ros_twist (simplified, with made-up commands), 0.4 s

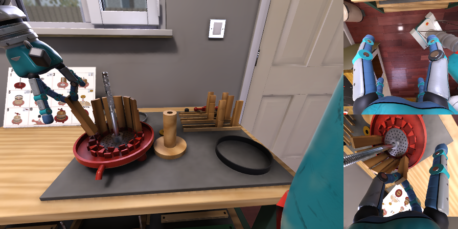R 549 -115 202, 7 -36 -93, 67 71 -22, 5, tips 0 -9 122, 85 0 117, 0 9 123, -76 0 122. L 411 289 403, 0 0 -100, 0 -100 0, 126, tips 0 73 123, 73 0 123, 0 -73 123, -73 0 123. Base. Head -46 24. Camera 141 -66 298, 63 -66 -41, -72 -70 0

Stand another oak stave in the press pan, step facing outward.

right_twist: {linear: {x: -0.001, y: -0.001, z: -0.007}, angular: {x: 0.00, y: 0.00, z: 0.00}}
right_gripper: {position: 0.000}
right_thumb: {thumb_x: 0.000, thumb_y: 0.000, thumb_z: 0.000}
right_index: {index_x: 0.000, index_y: 0.000, index_z: 0.000}
right_middle: {middle_x: 0.000, middle_y: 0.000, middle_z: 0.000}
right_ring: {ring_x: 0.000, ring_y: 0.000, ring_z: 0.000}
left_twist: {linear: {x: 0.000, y: 0.000, z: 0.000}, angular: {x: 0.00, y: 0.00, z: 0.00}}
left_gripper: {position: 0.126}
left_thumb: {thumb_x: 0.000, thumb_y: 0.000, thumb_z: 0.000}
left_index: {index_x: 0.000, index_y: 0.000, index_z: 0.000}
left_middle: {middle_x: 0.000, middle_y: 0.000, middle_z: 0.000}
left_ring: {ring_x: 0.000, ring_y: 0.000, ring_z: 0.000}
cmd_vel: {linear: {x: 0.000, y: 0.000}, angular: {z: 0.000}}
head: {pan: 0.00, tilt: 0.00}
